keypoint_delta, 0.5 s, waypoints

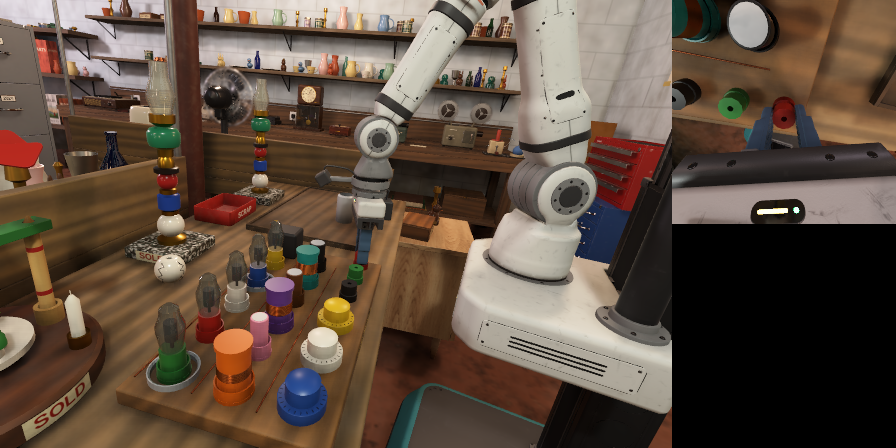R 76 285 618, 0 100 0, -4 0 100, 25. Camera 340, 3 35 94, 100 -9 0

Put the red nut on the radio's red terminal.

R498501501484501533521500466
